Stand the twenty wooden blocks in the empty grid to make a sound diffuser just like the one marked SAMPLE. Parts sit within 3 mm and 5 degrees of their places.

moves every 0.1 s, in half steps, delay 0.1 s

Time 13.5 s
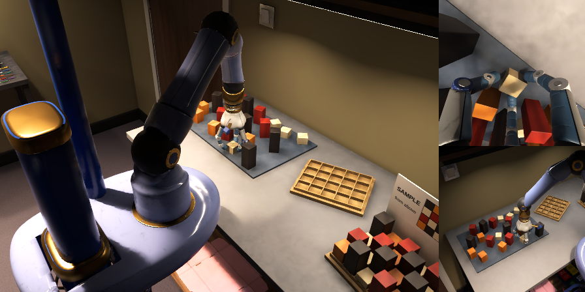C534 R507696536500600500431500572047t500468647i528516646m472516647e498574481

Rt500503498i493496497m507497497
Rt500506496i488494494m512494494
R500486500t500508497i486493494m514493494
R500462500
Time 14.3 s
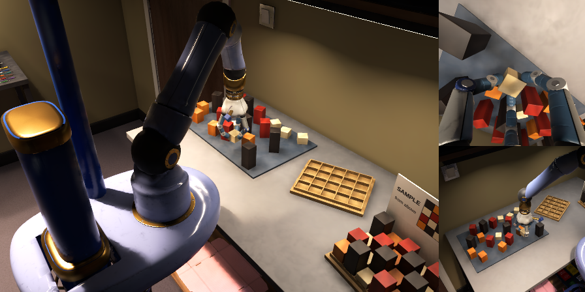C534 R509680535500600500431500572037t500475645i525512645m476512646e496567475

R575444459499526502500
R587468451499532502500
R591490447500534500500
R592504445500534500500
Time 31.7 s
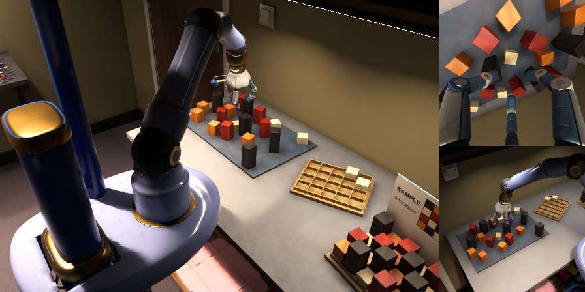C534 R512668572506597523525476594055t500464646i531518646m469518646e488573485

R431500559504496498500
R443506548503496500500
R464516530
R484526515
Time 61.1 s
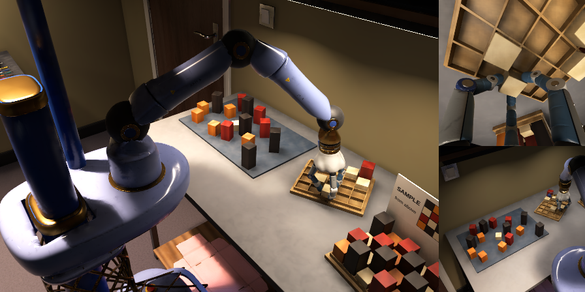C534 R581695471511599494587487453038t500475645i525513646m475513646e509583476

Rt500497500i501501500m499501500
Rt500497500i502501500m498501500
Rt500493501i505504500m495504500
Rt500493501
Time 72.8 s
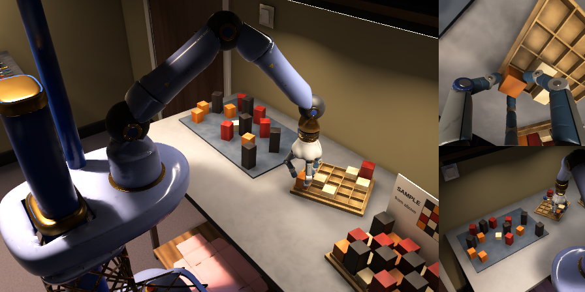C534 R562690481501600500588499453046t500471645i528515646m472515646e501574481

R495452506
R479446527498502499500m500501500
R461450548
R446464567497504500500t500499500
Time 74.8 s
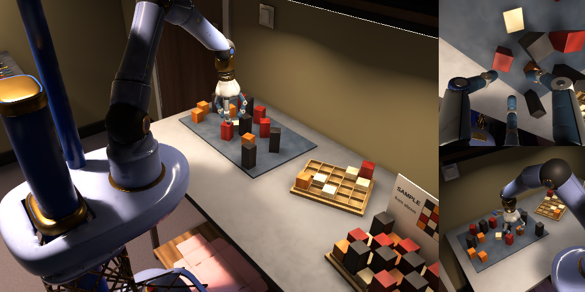C534 R505674551507599493577490438056t500464646i531518646m469518646e453563512

R435510581500506500500
R436510579498506499500
R436508579500506497500
R434508578500506497500
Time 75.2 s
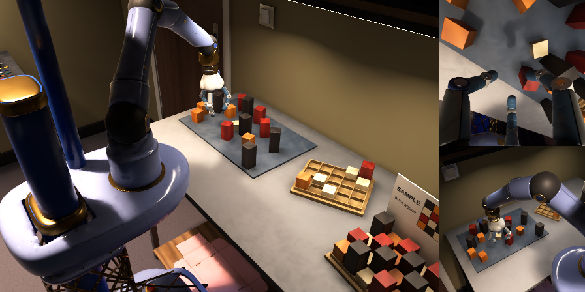C534 R488676571508599491574488433056t500464646i531518646m469518646e445570520

R437510575500506497500
R445512569
R451514559500504500500
R469522539
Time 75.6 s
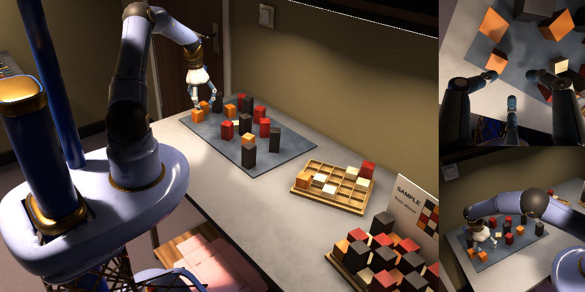C534 R474678587510599490571486431056t500464646i531518646m469518646e438580528

R486528519
R495518506
R500506500
hold
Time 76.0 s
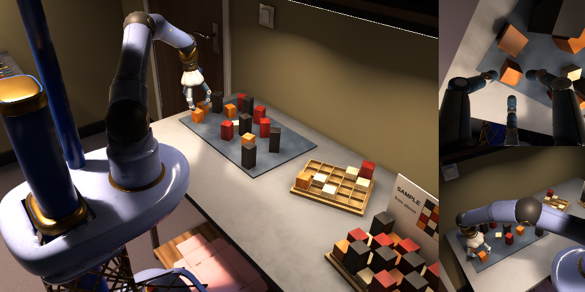C534 R470683593509599489570486430056t500464646i531518646m469518646e437586531

hold
hold
hold
hold
R500516497501498498500
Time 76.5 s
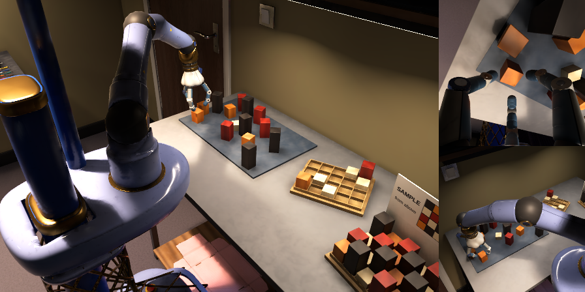C534 R470683593509599490570486430056t500464646i531518646m469518646e437586531

R498534496
R500536497
R501530498
R500516500
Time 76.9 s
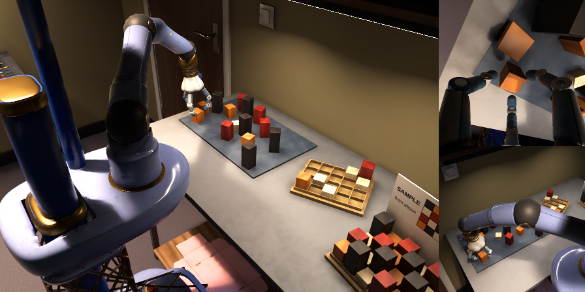C534 R470690592510599490570486430056t500464646i531518646m469518646e437588532

R500504500
hold
R500500500
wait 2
Rt500505500i496498500m504498500
Rt500510500i491495500m509495500
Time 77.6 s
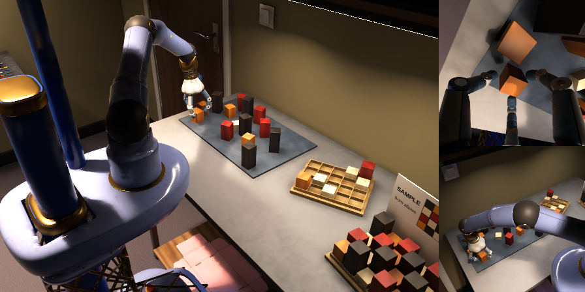C534 R470691592510599491570486430056t500464646i531518646m469518646e437589533

Rt500511500i490495500m510494500
Rt500501500i498499500m502499500
Rt500502499i494497498m506497498
Rt500505497i489495495m511494495
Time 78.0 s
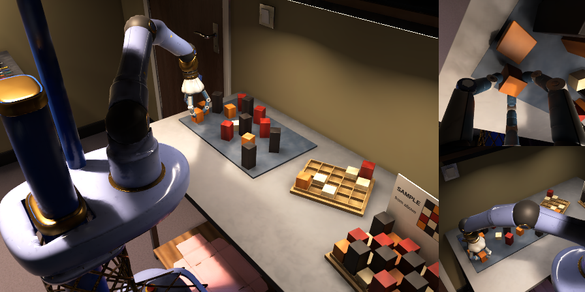C534 R470691592510599491570486430040t500474646i526514647m475514647e437589533

Rt500509496i486493494m514493494
hold
R501486498t500506498
R504462495
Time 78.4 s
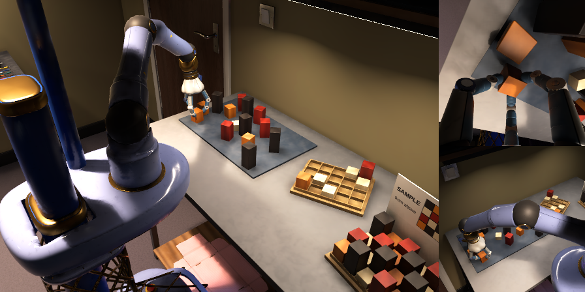C534 R470691592510599491570486430037t500475645i525512645m476512646e437589533

R517448480
R540446458500498500500e505450473
R560448441
R566454430497496500500
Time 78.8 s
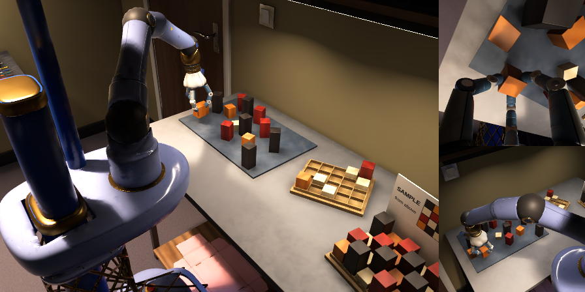C534 R474682588510599491571487431037t500475645i525512645m476512646e438581529

R569456427497494500500
R570458426i487495495
R569462427500496500500
R573466426500496500500m513496495
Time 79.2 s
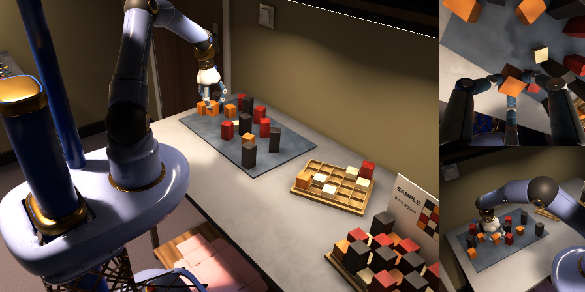C534 R489672572510599491573486433037t500475645i525512645m476512646e443569520

R573472426497496500500
R571480424497496500500
R571488424499496502500
R576492423500494500500i487496495
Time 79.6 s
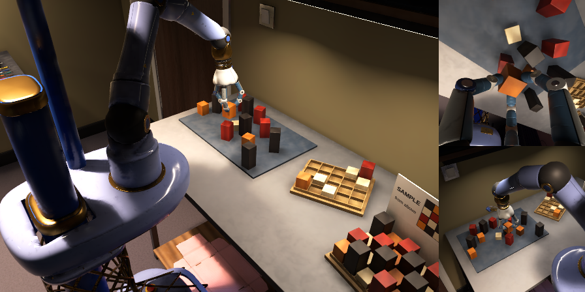C534 R505666556510599491575487435037t500475645i525512645m476512646e451562512

R577496421
R574500421498496499500
R573500423500494500500
R574498421
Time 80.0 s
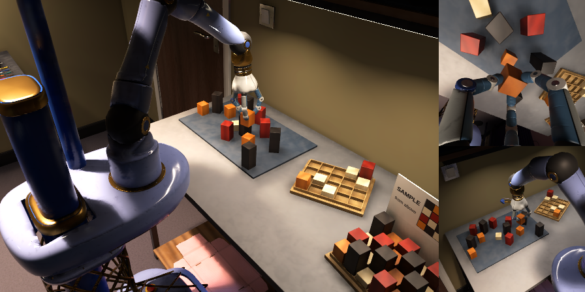C534 R520665541511599492577487438037t500475645i525512645m476512646e460559506

R576500423500496500500
R574504424498494499500
R573510423
R574514421500496500500
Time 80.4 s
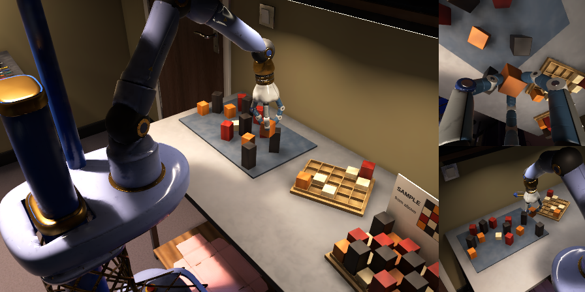C534 R537666524511599493580487441037t500475645i525512645m476512646e470559500

R574514424500494500500
R573514423m514496495
R571516424500496500500
R574516424500494500500i486496495
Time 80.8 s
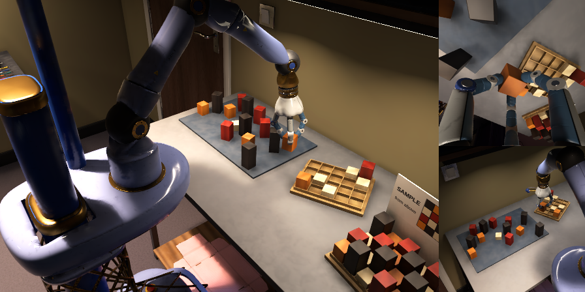C534 R555669505510599493582487444037t500475645i525512645m476513646e482563495

R574516424
R573516423500496497500
R573516423500494497500
R571520424501494498500
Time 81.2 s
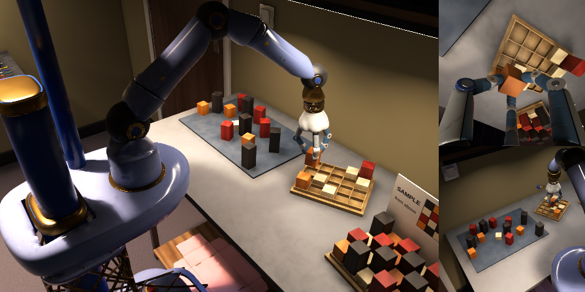C534 R570672490510599493584488447037t500475645i525513645m476513646e495570487

R573522426501496498500
R572522427501496498500
R566522430
R560522438498496499500
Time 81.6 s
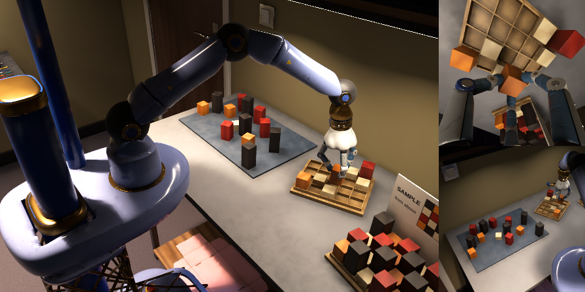C534 R588677472510599494586488450037t500475645i525513645m476513646e508582477

R546524453
R525530474
R511526488
hold
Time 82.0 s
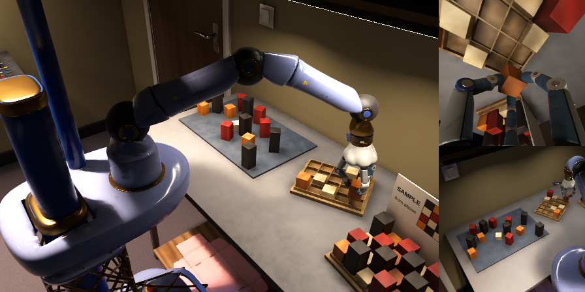C534 R598683461510599494587488452037t500475645i525513645m476513646e515593470

Rm514496495
Ri486497495
hold
hold
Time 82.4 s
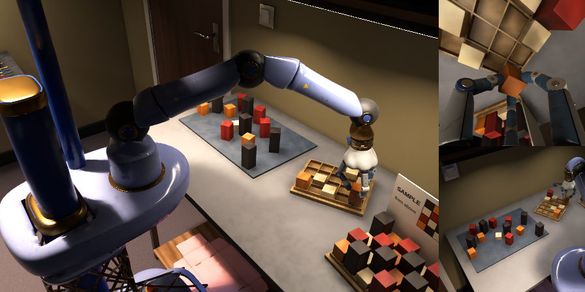C534 R599685461511599494587487452037t500475645i525513645m476513646e516594470

Ri486496495
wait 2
R502504501501496498500
R503508500503494497500
R501508498501496498500
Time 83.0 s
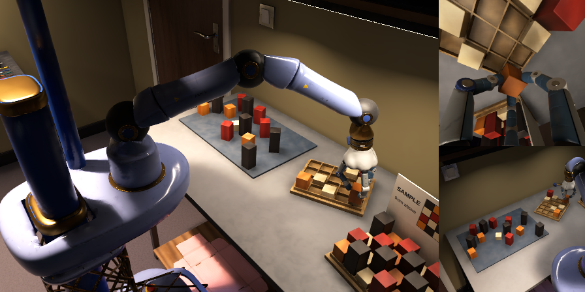C534 R599685461512599494587487453037t500475645i525513645m476513646e516594469

R501506498
R500508500m514497495
R500510500
R500512500
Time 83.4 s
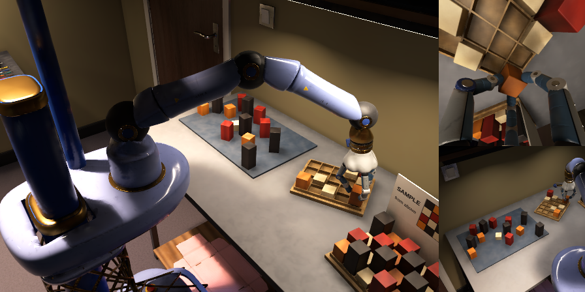C534 R599687461512599495588487454037t500475645i525513645m476513646e516595469

R500512500
hold
R499502502
hold
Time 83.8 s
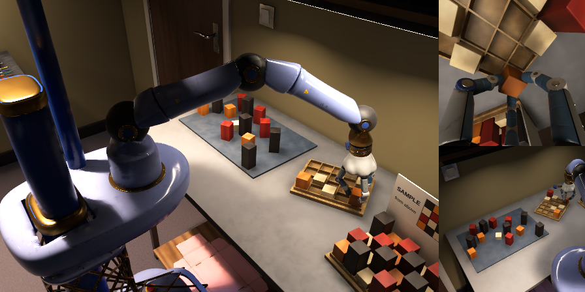C534 R599689461512599495588487454037t500476645i525513645m476513646e517596469

hold
Rt500504499
hold
R500498500i485497495
hold
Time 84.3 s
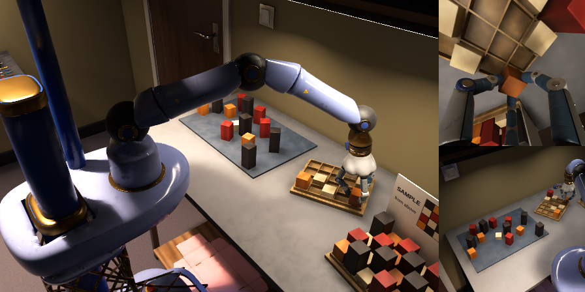C534 R599689461513599495588487454037t500475645i525513645m476513646e517596469

hold
R499500502i489497496m511497496
R499502502t500501500i496499499m504499499
Rt500499500i501500500m499500500
Rt500498500i501500500m499501500
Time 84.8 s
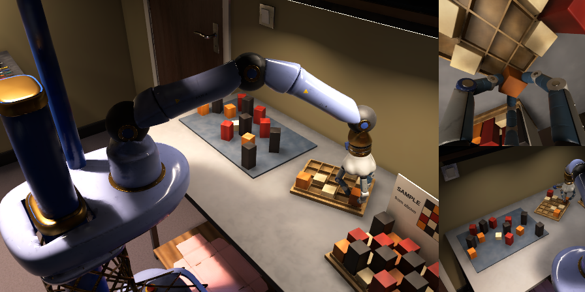C534 R599690461513599495588487454038t500475645i525514646m475514646e517596469

Rt500498500i501501500m499501500
Rt500497500i502501500m499501500
R500496500t500493500i505503500m496503500
R500490500t500493501i505503500m495504500
R500472500t500494501i503503500m496503500
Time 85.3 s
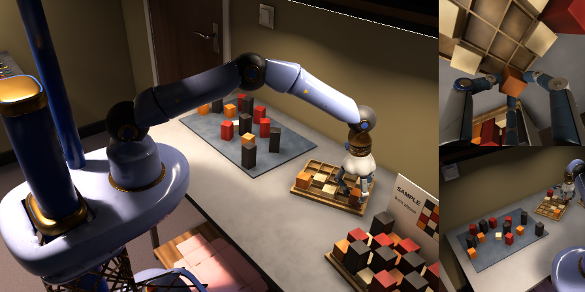C534 R599690461512599495588487454043t500472645i527515646m473514646e517596469

R497452503t500496501
R483442522500496500500i500501501
R468444546500492500500
R454462568499488502500
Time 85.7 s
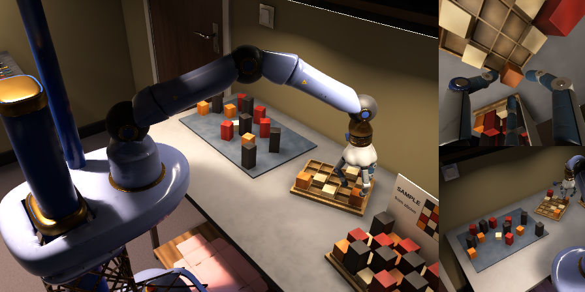C534 R597680463513599495588486455055t500465646i531518646m469518646e514589470

R446482583499484502500
R442492588500482503500m500500501e459460549
R441494586500482503500
R443494586500482503500
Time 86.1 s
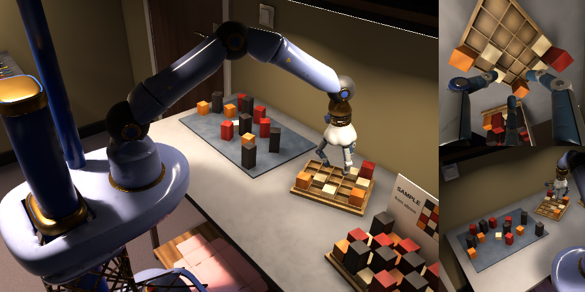C534 R586675480513599496593486466056t500464646i531518647m468518646e505578480

R443494586500482503500
R442494588500482503500
R441494589500480500500
R442494588500480500500
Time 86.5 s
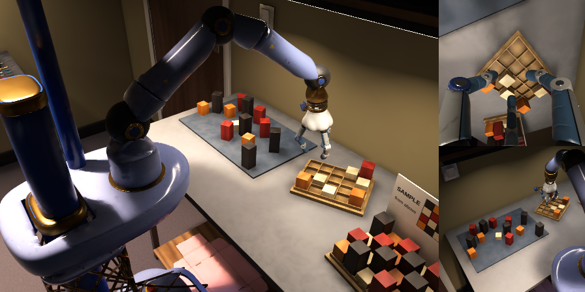C534 R573674499513599498597487479056t500464646i531518647m468518647e496571488

R443494586500482503500
R441494586500482503500
R442494588502482501500
R442494588500480500500
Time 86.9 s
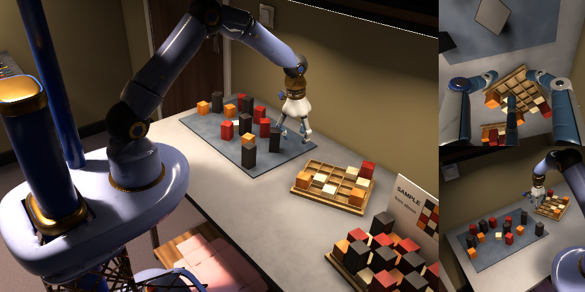C534 R560673519513599500599487494056t500464646i531518647m468518647e488568495

R442494587500480500500
R441494589502482501500
R443494586502482501500
R443496586500480500500
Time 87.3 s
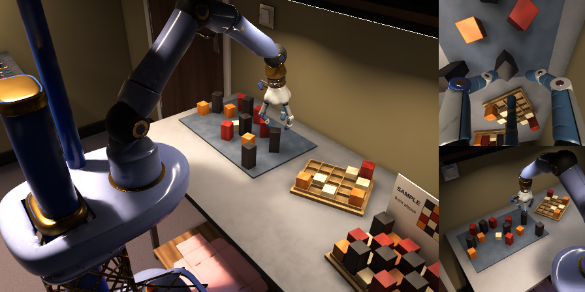C534 R547671538513599502599487508056t500464646i531518647m469518647e480566501

R442496588500480500500
R441494589500480500500
R443494586500482500500
R442496585500482500500
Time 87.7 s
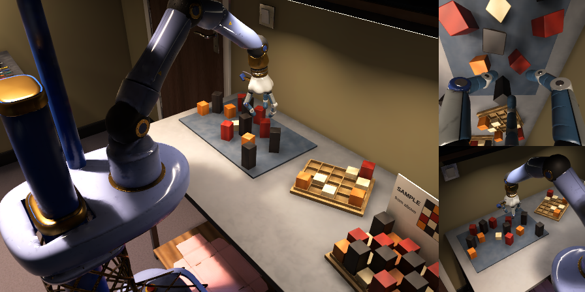C534 R534670557512599503596487523055t500464646i531518647m469518647e474568508

R442496588501480498500
R442496588501480498500
R442494588503482500500
R441494586502482501500
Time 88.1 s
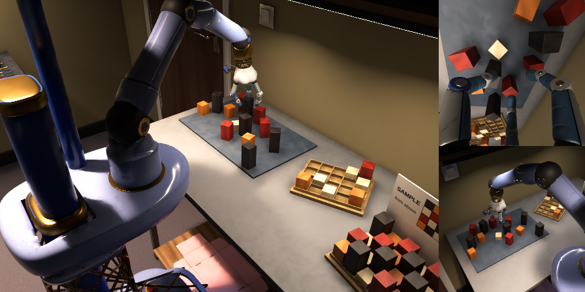C534 R521669576512599505592487537055t500464646i531518647m469518647e469572515

R442496585500482500500
R450500576501484498500
R459506562501488498500
R473518540
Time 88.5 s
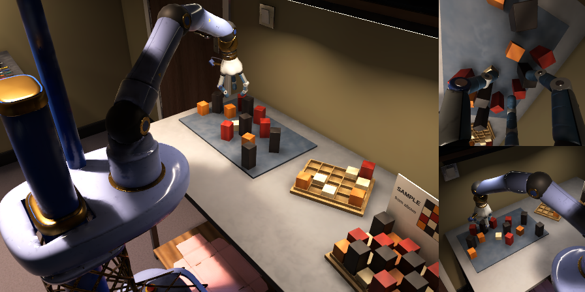C534 R509668593512599506587487547055t500464646i531518647m469518647e465580523

R487528521
R496520507
hold
hold
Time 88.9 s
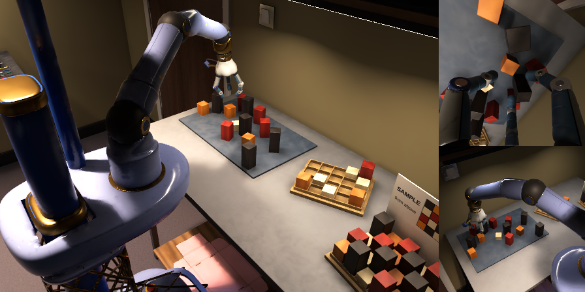C534 R504673600512599507585486550055t500464646i531518647m469518647e464585527

R500498500500498500500
hold
hold
hold
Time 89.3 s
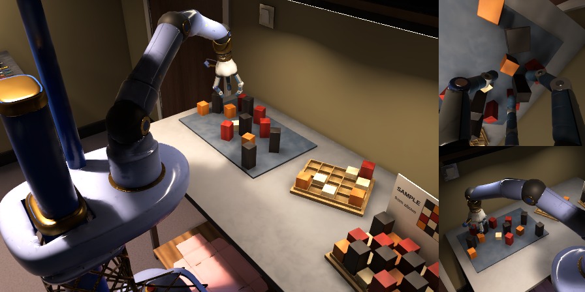C534 R504673600512599507585486551055t500464646i531518647m469518647e464585527

R500524500
R500550500
R500562500
R500562500
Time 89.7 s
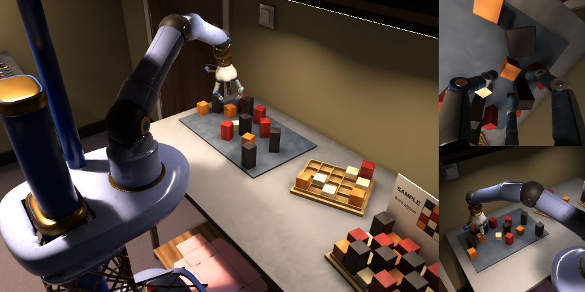C534 R504678600512599507585486551055t500464646i531518647m469518647e464588528

R500554500
R500542500
R500522500
hold
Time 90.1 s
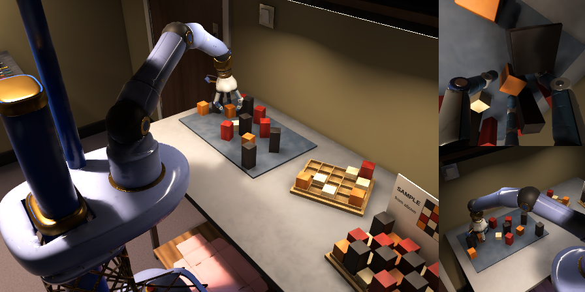C534 R504691601512599507585486551055t500464646i531518647m469518647e465594530

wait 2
Rt500505501i495497500m506497500
Rt500511501i490494500m511494500
Rt500509500i493496500m508496500
Rt500505498i493496498m507496498
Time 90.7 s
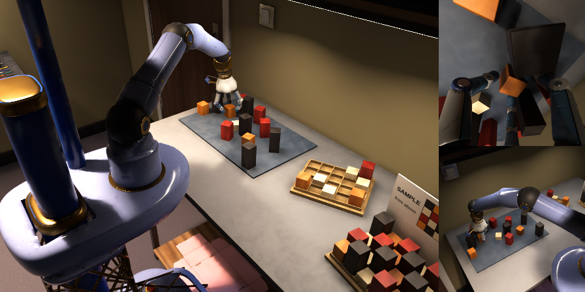C534 R504691601512599507585486551046t500469647i527516647m473515647e465594530

Rt500505497i490495495m510495495
Rt500508496i484492493m515492493
R501486498i485493494
R500462500m514494494
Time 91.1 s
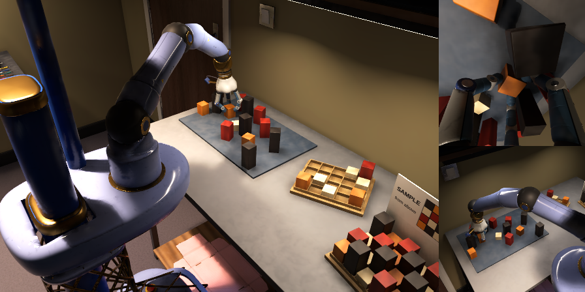C534 R504691601512599507585486551037t500474645i525512646m476512646e465594530

R500436500
R500416497
R509410487i486495495m514495495
R521416470500498500500
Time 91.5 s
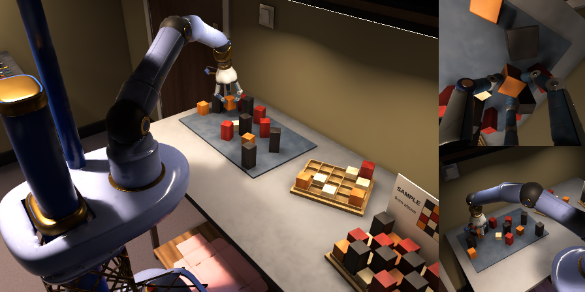C534 R504678600512599508585486551037t500475645i525512646m476512646e464587528

R536438449500496500500
R552470428499492502500
R560492417499490502500
R561498412499490502500
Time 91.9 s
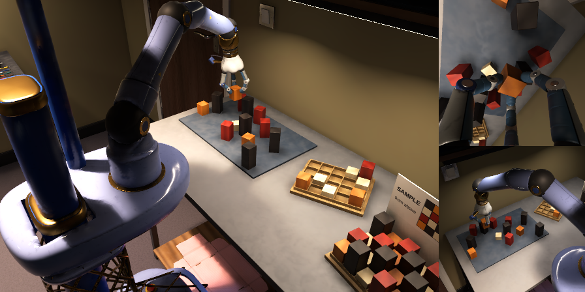C534 R512665590512599508583486554037t500475645i525512646m476512646e467575519

R559498414497490500500
R561500412497490500500
R559500414499490502500
R561498412500490500500
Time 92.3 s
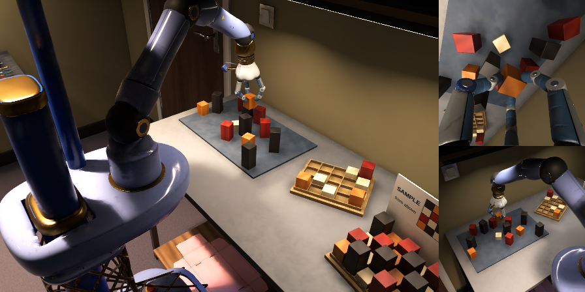C534 R524665573511599509579486560037t500475645i525512646m476512646e473568509

R561498415500490500500
R561500415499490502500
R561500415499490502500
R561500412497490500500
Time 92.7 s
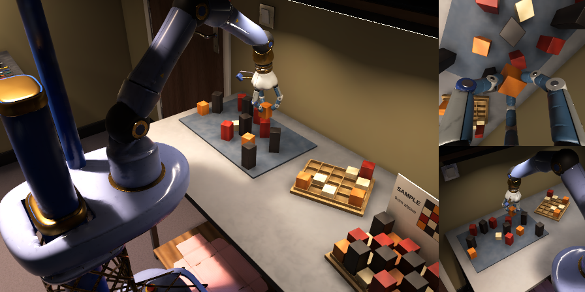C534 R538665554510599510574486566037t500475645i525512646m476512646e480564498

R559500414498490499500e526498464
R559498414500490500500e527500463
R561500412500490500500
R562504414500490500500i485495495m515496495
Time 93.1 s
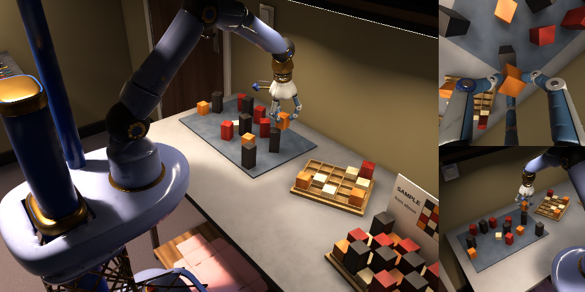C534 R553665533509599510568487572037t500475645i525512646m476512646e487564490

R562508414499490502500
R559508414498490499500
R559508414498490499500
R559508414500490500500
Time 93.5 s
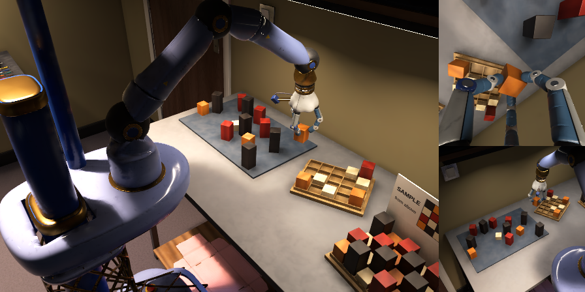C534 R566667514508599510562487578037t500475645i525513646m476513646e495567480

R559510414500490500500
R561508415500488500500
R560508417500490500500
R560508417500490497500
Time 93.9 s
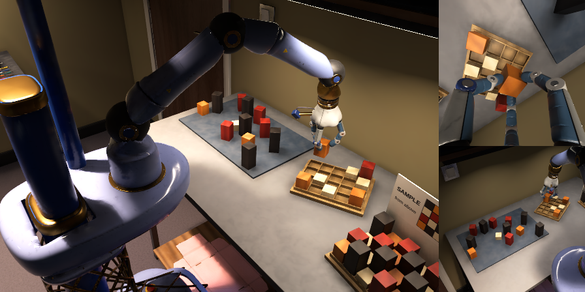C534 R580668495506599511555488583037t500475645i525513646m476513646e504573471

R556508421500490497500
R548510430500492500500
R536518449
R521528470
